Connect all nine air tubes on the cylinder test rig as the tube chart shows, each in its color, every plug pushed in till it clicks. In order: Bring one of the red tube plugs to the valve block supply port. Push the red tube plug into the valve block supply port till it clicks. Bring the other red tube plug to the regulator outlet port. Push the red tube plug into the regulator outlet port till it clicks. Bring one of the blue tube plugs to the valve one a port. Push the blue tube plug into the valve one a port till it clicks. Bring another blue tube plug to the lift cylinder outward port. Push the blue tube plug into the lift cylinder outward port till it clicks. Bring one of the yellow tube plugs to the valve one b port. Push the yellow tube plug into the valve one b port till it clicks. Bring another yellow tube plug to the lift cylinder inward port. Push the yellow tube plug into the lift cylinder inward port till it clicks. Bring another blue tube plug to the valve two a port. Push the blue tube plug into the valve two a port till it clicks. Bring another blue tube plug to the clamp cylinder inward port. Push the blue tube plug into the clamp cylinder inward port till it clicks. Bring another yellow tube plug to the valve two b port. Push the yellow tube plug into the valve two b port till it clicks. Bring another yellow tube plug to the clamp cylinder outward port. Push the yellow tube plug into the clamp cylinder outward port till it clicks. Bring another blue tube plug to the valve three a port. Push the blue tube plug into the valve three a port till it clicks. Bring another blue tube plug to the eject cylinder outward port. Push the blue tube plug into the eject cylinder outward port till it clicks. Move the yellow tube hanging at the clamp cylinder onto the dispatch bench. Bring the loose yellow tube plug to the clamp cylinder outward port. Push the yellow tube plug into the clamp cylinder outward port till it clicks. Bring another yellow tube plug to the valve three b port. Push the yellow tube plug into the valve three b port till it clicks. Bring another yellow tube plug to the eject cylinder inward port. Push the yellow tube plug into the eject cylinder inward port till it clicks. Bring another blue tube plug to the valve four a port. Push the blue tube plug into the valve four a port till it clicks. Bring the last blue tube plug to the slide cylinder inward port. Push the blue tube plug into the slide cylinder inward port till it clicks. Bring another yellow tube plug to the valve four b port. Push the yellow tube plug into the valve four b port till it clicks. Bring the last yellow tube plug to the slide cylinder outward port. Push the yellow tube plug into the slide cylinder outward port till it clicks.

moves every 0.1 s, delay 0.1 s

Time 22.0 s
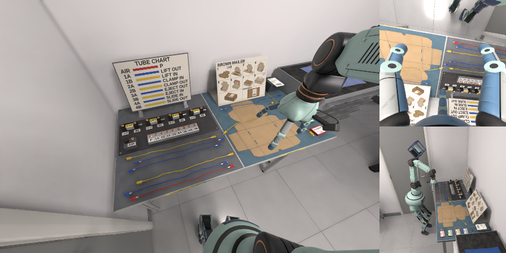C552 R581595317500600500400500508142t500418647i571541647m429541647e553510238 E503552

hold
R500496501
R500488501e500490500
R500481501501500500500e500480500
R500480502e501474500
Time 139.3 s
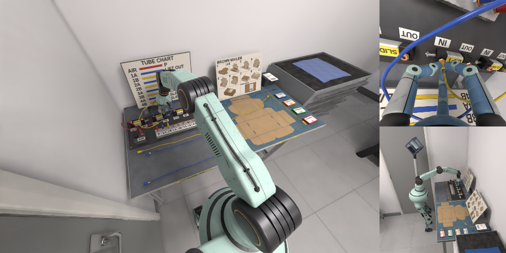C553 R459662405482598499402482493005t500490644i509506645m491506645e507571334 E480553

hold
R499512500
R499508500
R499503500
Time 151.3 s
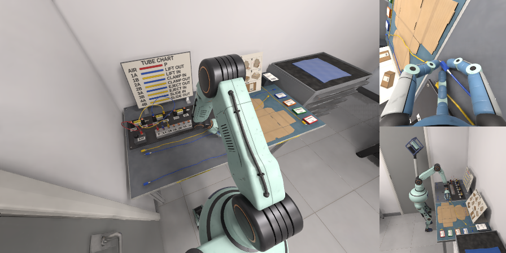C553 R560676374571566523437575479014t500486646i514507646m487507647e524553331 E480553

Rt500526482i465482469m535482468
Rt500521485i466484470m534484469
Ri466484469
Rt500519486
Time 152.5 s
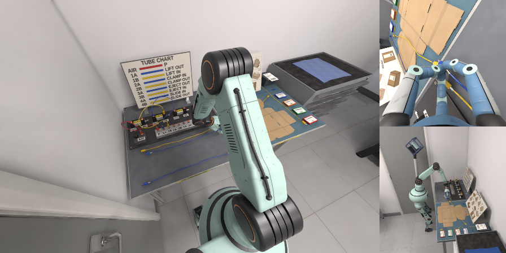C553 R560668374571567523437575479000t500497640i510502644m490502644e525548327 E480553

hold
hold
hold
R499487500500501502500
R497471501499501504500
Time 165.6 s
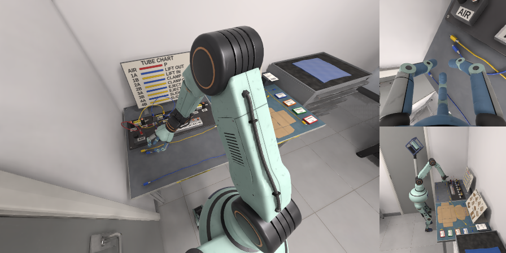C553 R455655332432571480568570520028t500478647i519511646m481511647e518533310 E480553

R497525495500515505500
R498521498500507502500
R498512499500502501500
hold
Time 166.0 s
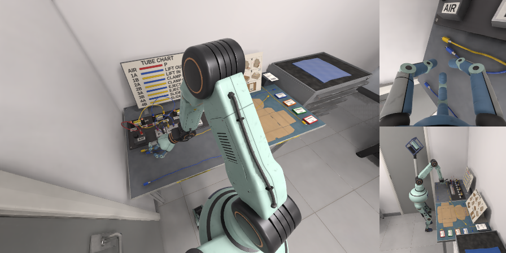C553 R454665331426567492567574506028t500478647i519511646m481511647e514540315 E480553

R500501499
R500501500
hold
hold
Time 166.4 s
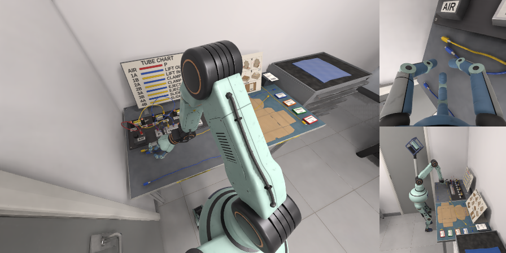C553 R453665331426567492566575506028t500478647i519511646m481511647e513541316 E480553

hold
R493505503
R485510507500498500500
R480513509500497499500
R479514509501496499500
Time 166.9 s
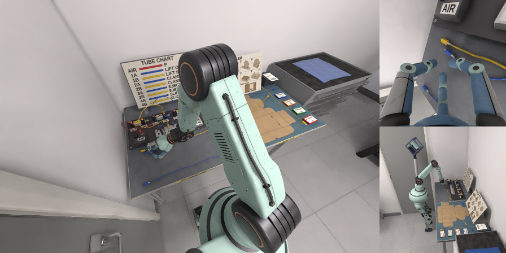C553 R450668333426567492566575507028t500478647i519511646m481511647e511543317 E480553

R484513506501497500500
R489512502
R495510501
R499508500500500500500
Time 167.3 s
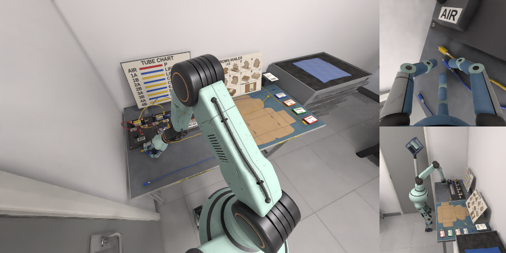C553 R443673335427567489566574511028t500478647i519511646m481511647e506550319 E480553

R500506500
R500505500
Rm501500500
Ri500502501
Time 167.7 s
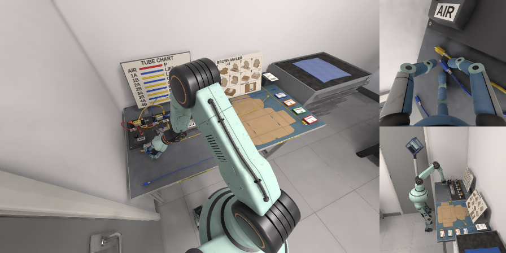C553 R443676336427567489566574511027t500478647i519509646m481510646e505552321 E480553

hold
Ri500504502m501502501
Rt500506500i495501501m505499501
R498503500t500505499i496500499m504500499
Rt500515494i482492491m518492491
R499503500t500525485i469484478m531484478
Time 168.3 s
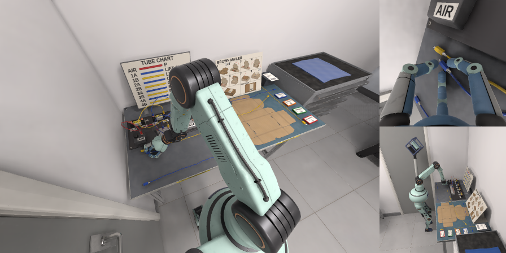C553 R443676336427567489566574511020t500483647i517508646m483507647e505552321 E480553

Rt500529480i465481469m535481469
R500500500t500521485i467485471
Rt500519486
hold
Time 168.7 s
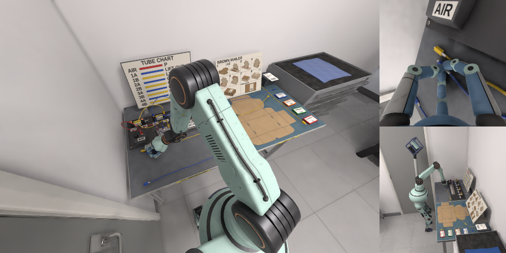C553 R443677335427567489566574511000t500496640i510502643m490503643e505553321 E480553

R500499499m533484470
R500497499
R500495500
R500490500
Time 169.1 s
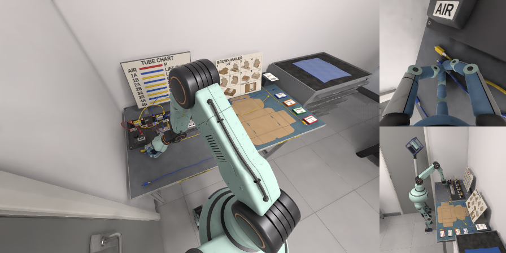C553 R443676335427567489566574511000t500496640i510502643m490503643e505552321 E480553

R500485500
R500483500
R500485500
R500491500
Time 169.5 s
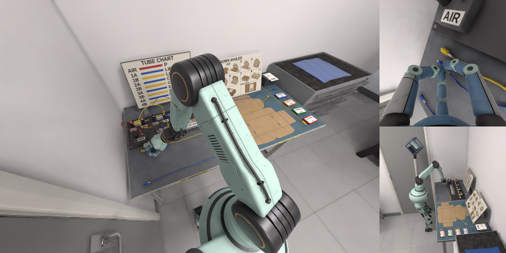C553 R443671335427567489566574511000t500496640i510502643m490503643e507548318 E480553

R500497500
hold
hold
R499486501500498498500
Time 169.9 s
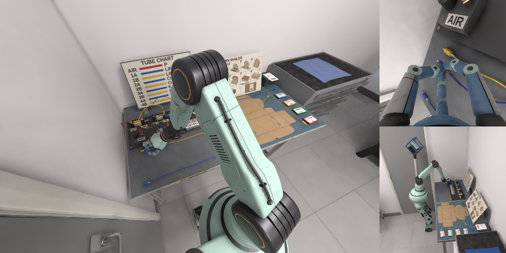C553 R443668335427567489566574511000t500496640i510502643m490503643e507546317 E480553

R498471503501495495500
R495459506503491489500
R492455510504487483500
R489456516506485480500
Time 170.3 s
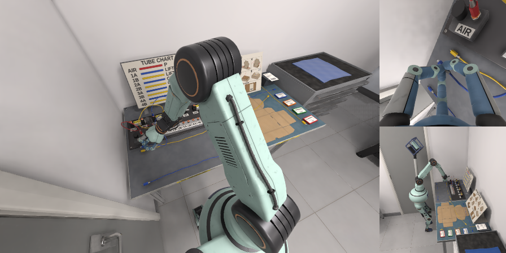C553 R442655337436575484573566519000t500496640i510502643m490503643e510538311 E480553

R487460521508483479500
R486464526511482478500
R486469528513482477500
R485475530514482478500
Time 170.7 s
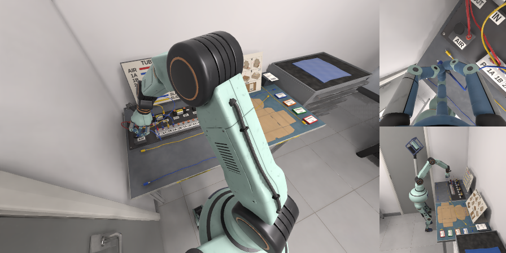C553 R437639346468593483581537546000t500497640i510502643m490503643e508534304 E480553

R485481531516481479500
R484487532517481480500
R484492531518481481500
R485498530520481483500
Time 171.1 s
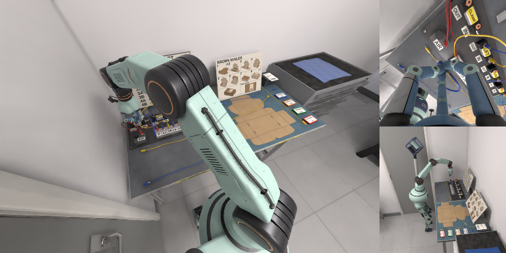C553 R432631361500600501570499571000t500497640i510502643m490503643e496543305 E480553

R486502531522481484500
R487508531522481486500
R488513530523480487500
R489520528524480489500
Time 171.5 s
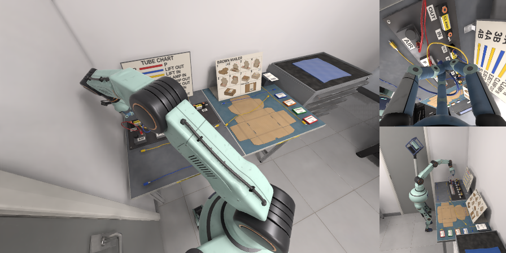C553 R428632376518592534544462581000t500497640i510502643m490503643e485555305 E480553

R491526526525481491500
R492533521522483493500
R493536516516487496500
R496535510510491498500
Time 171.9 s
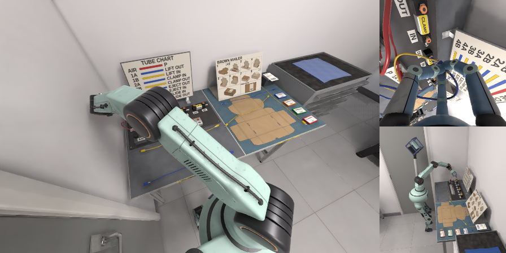C553 R424643388516574565518433572000t500497639i510502643m491503643e480560303 E480553

R499528504
R500519501
R500509500
R500503500
